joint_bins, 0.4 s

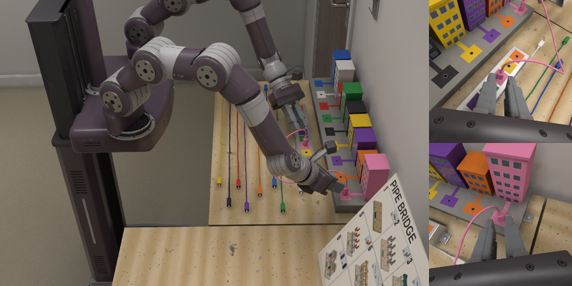R joints 26 45 26 79 93 38 41, 603 -302 84, 65 37 -66, 50 -87 1, 18. L joints -12 48 10 102 115 37 23, 534 -33 83, 38 -64 -67, -86 -50 -2, 18. Torso joints 694. Base. Camera 364 -1375 1049, -5 79 -61, 100 3 -5

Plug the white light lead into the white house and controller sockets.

116 83 147 152 152 81 76 48 119 101 132 140 138 81 89 48 129 128 128 128
